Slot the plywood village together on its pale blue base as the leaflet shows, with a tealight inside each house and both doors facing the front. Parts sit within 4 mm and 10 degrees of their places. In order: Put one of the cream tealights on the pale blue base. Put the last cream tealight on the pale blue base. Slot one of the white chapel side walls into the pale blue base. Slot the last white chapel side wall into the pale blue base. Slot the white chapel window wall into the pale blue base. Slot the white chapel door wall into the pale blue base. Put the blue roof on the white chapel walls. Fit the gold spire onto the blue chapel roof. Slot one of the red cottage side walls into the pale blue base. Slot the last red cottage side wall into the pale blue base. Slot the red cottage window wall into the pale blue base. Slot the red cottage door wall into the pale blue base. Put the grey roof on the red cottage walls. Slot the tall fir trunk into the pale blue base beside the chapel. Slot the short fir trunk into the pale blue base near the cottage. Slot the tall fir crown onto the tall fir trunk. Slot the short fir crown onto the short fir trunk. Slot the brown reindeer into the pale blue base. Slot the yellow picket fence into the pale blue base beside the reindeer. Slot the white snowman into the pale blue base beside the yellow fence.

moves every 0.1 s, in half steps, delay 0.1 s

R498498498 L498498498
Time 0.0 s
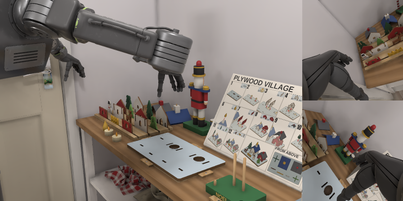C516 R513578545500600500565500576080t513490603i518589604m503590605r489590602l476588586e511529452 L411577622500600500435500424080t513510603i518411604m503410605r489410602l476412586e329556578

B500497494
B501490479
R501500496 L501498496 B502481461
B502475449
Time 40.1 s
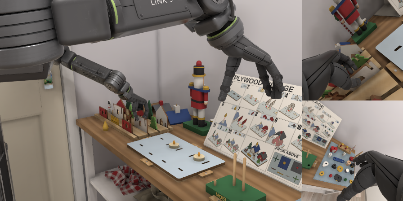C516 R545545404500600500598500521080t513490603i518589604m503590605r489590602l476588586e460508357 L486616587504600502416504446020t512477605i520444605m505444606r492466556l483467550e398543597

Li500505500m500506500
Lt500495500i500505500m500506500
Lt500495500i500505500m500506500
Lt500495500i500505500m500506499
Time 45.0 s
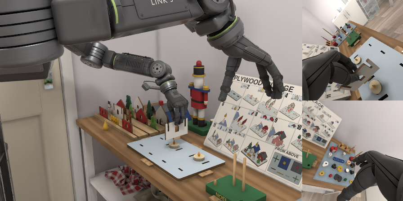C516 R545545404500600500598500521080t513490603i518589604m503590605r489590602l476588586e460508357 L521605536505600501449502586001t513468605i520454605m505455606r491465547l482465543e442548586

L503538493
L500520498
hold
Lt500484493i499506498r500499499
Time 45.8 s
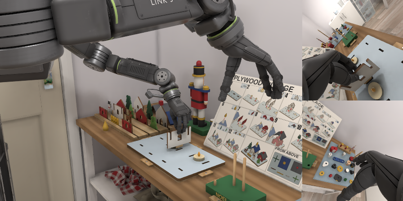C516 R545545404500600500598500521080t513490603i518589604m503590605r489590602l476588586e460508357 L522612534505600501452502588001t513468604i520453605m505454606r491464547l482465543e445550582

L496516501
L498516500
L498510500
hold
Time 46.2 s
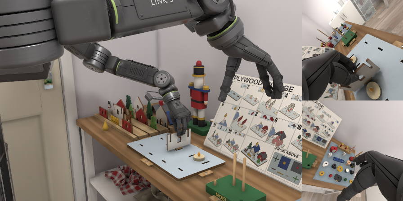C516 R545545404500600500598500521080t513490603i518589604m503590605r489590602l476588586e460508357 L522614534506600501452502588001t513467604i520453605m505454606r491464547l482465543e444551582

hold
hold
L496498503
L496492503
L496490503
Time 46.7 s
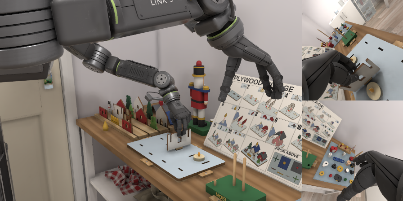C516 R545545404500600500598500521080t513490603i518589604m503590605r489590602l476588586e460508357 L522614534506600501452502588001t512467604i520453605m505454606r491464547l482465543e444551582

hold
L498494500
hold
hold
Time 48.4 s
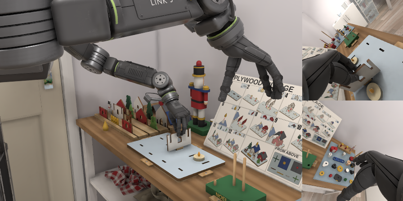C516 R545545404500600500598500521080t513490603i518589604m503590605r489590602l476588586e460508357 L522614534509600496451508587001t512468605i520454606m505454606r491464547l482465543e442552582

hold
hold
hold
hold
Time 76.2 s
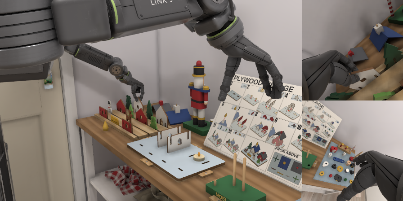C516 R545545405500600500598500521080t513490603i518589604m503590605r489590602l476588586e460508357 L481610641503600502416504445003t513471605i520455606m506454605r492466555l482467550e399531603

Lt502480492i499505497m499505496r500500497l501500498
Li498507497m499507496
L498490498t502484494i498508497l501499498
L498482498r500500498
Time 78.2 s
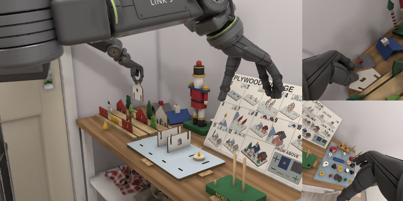C516 R545545404500600500598500521080t513490603i518589604m503590605r489590602l476588586e460508357 L481588642503600502416504445001t513467604i519453605m505453605r492464547l481465542e398508608

L498496498
hold
Lt501485494
L500496498502502502500
L510482497511510506500
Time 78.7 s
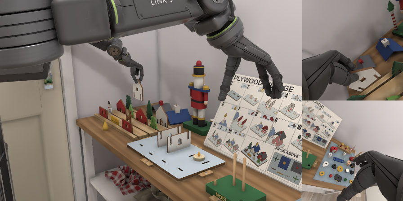C516 R545545405500600500598500521080t513490603i518589604m503590605r489590602l476588586e460508357 L481588641503600502416504446001t513467604i519453605m505453605r492464547l481465542e398508608

L527456494526522514500
L545418493546534523500
L556374498567540530500e514526500
L557326505582540534500e522522501
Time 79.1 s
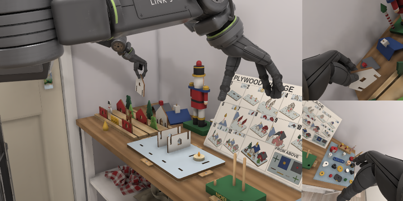C516 R545545405500600500598500521080t513490603i518589604m503590605r489590602l476588586e460508357 L486580641495598519409504458001t512467604i519453605m505453605r492464547l481465542e398510607

L546292511590530535500e526522500
L526284512586516531500e528522500
L507306509572504523500
L495358505549498515500
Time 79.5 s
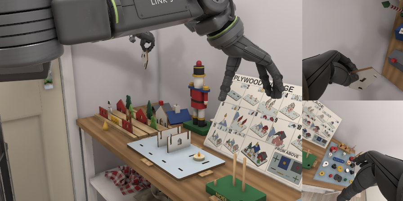C516 R545545405500600500598500521080t513490603i518589604m503590605r489590602l476588586e460508357 L493547645485576564403501475001t512467604i519453605m505453605r492464547l481465542e402513608

L492418503528496508500
hold
hold
hold
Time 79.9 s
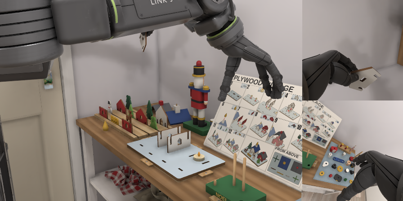C516 R545545405500600500598500521080t513490603i518589604m503590605r489590602l476588586e460508357 L493532646480563575404501474001t512467604i519453605m505453605r492464547l481465542e405514608

L498500498
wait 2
L504500475495500497500
L513504450489498494500
L524520421482496491500e528508500
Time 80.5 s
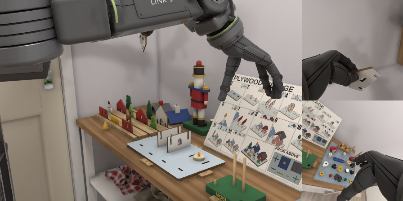C516 R545545405500600500598500521080t513490603i518589604m503590605r489590602l476588586e460508357 L493532645480563575404501473001t512467604i519453605m505453605r492464547l481465542e405515608

L530538406478494489500e531482503
L531552398476494487500e533460505
L529558398474492488500e537460502
Re502496498 L527560399474492488500e540462500
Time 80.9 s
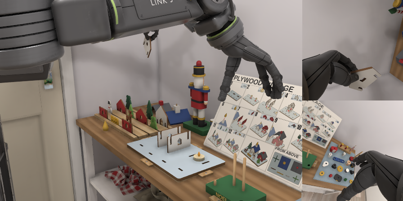C516 R545545405500600500598500521080t513490603i518589604m503590605r489590602l476588586e460508357 L498538630482572567404503471001t512467604i519453605m505453605r492464547l481465542e410514608

L527560397474492488500e548468499
L529560396474492488500e556474496
L531560396474492488500e558484493
L531562396474494488500e561496489
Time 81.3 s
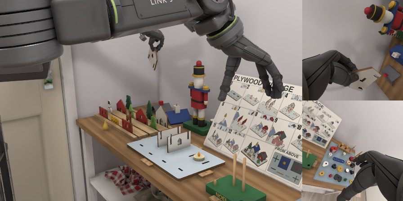C516 R545545405500600500598500521080t513490603i518589604m503590605r489590602l476588586e460508357 L505550611486583553407506465001t512467604i519453605m505453605r492464547l481465542e420508607

L530562394474494488500e563502486
L530562394474494488500
L530562394472494488500e568510480
L530562392472494488500e571508475
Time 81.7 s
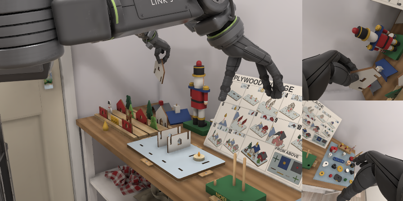C516 R545545404500600500598500521080t513490603i518589604m503590605r489590602l476588586e460508357 L510559595490590542408508461001t512467604i519453605m505453605r492464547l481465542e428508606

L532562392474494488500e578494470
L532562394474492488500e580492466
L533560396474492488500e579506460
L531560396474492488500t500486494i499509496e571524459
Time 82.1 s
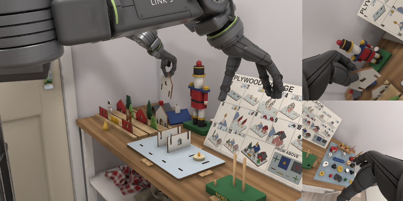C516 R545545404500600500598500521080t513490603i518589604m503590605r489590602l476588586e460508357 L516570577495596527410508457001t512467604i519453605m505453605r492464547l481465542e440508601

L531562396474494488500e564536458
L529562398474494486500
L527560401474494486500
L524558415478494489500
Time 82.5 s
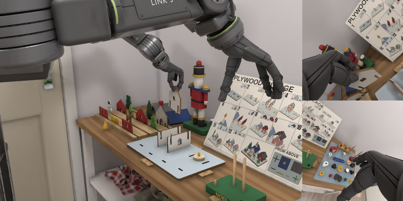C516 R545545404500600500598500521080t513490603i518589604m503590605r489590602l476588586e460508357 L522581559501599513413507452001t512467604i520454605m505453605r492464547l481465542e451513594

L518556434485496492500
L510540460491498495500
L503522481
hold
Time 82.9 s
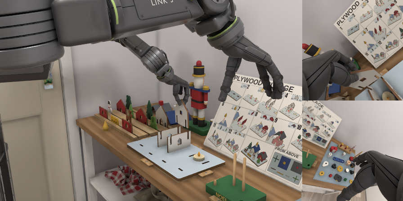C516 R545545404500600500598500521080t513490603i518589604m503590605r489590602l476588586e460508357 L526590546506600503415507448001t512468604i520454604m505453605r492464547l481465542e458521588

Lt502485494i498507497
hold
hold
hold
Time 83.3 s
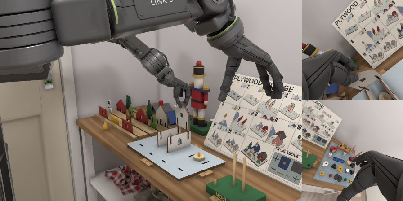C516 R545545404500600500598500521080t513490603i518589604m503590605r489590602l476588586e460508357 L526591546506600503415507448001t512467604i519454605m505453605r492464547l481465542e458521588

hold
L496498503
L497498505
hold
hold
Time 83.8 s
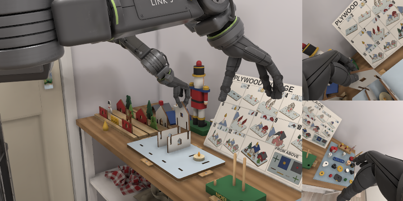C516 R545545404500600500598500521080t513490603i518589604m503590605r489590602l476588586e460508357 L526591546506600503415507448001t512467604i519454605m505453605r492464547l481465542e458521588

hold
L500502500500492502500
L502506498501486506500
L501512496
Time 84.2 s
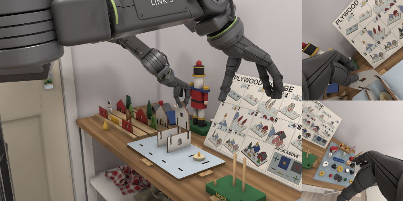C516 R545545404500600500598500521080t513490603i518589604m503590605r489590602l476588586e460508357 L526591546506600503416506447001t512467604i519454605m505453605r492464547l481465542e458521588

L500514498e512506486
L498516500e509502491
L498516500
hold
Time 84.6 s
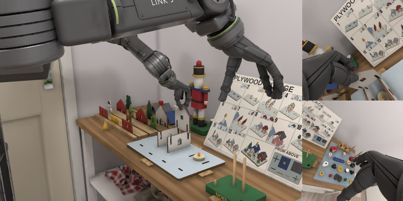C516 R545545404500600500598500521080t513490603i518589604m503590605r489590602l476588586e460508357 L527594545503600503418505443001t512467604i519454605m505453605r492464547l481465542e460522585

L498506500
hold
hold
hold
L496512503
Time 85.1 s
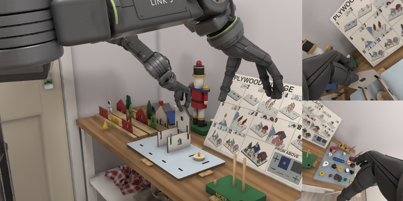C516 R545545404500600500598500521080t513490603i518589604m503590605r489590602l476588586e460508357 L527595545503600503418505443001t512467604i519454605m505454605r492464547l481465542e461523585

L496522503498500498500
L496532503
L496536503
L496528503
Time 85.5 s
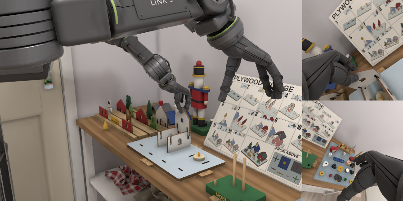C516 R545545404500600500598500521080t513490603i518589604m503590605r489590602l476588586e460508357 L527597545504600503418505443001t512467604i519454605m505454605r492464547l481465542e460524585

hold
hold
hold
hold
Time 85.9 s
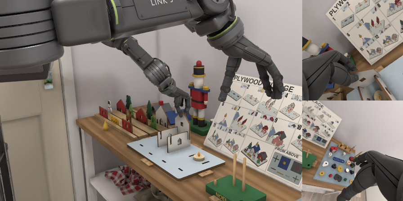C516 R545545404500600500598500521080t513490603i518589604m503590605r489590602l476588586e460508357 L527600545504600503418505443001t512467604i519454605m505454605r492464547l481465542e460526584

Lt503482493i499509497m499510495
Lt504477490i499511496m499512494
L498506502t504477489i498511495m499512493
L498512502t504476489i498511495
L496520503m502512493
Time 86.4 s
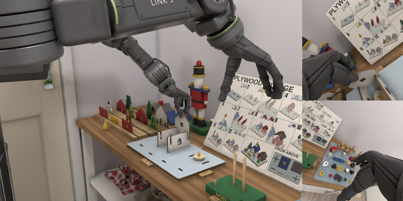C516 R545545404500600500598500521080t513490603i518589604m503590605r489590602l476588586e460508357 L527601546504600503418505443000t512467604i520454605m503454604r492464547l481465542e460526584

L494530503
L495538505
L499538504
L499534504
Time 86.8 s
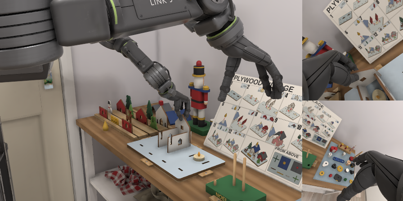C516 R545545404500600500598500521080t513490603i518589604m503590605r489590602l476588586e460508357 L527604546504600502418505443000t513467604i520455605m504454604r492464547l481465542e460528583

L496530503
hold
hold
hold
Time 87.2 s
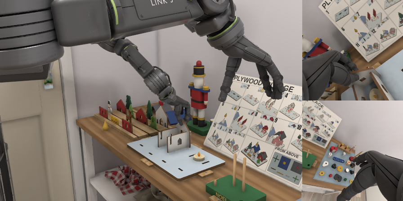C516 R545545404500600500598500521080t513490603i518589604m503590605r489590602l476588586e460508357 L527608546504600502418505443000t513467604i520455605m505454604r492464547l481465542e460531582

hold
Lt502476488i497512494m500511494
hold
L498506502t501487495i498506497m499506497
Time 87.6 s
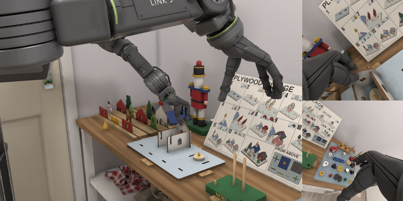C516 R545545404500600500598500521080t513490603i518589604m503590605r489590602l476588586e460508357 L527608546504600503418505443000t513467604i522455604m506454604r492464547l481465542e460531582

L498504500t499500500i499500500m498501500
L498502500t499501500i499499500m498499500
L498500500t500501500i500498500m500498500
L498488500t500501500i500498500m500498500e504488501
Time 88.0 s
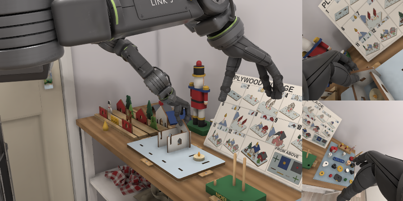C516 R545545404500600500598500521080t513490603i518589604m503590605r489590602l476588586e460508357 L527609546504600503418505443004t513470604i521454605m505453604r492464547l481465542e460531582

L496470501t500502500i500497500m500497500
L498454502t500507500i499493501m499493501r500500502l500501503
L496444503t500507500i499493501r500501503
L498450500t500505500m500495501r500502506l501502505
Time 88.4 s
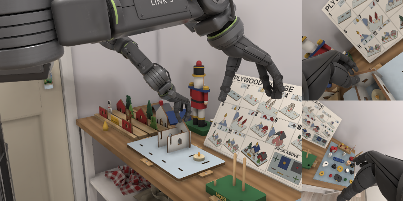C516 R545545404500600500598500521080t513490603i518589604m503590605r489590602l476588586e460508357 L527604546504600503418505443013t512474604i521449605m505448605r492464548l481466544e460528583

Li499497500r500500504l501501503
Lr500501503
Lr500500502l500500501
L498498502l500500501
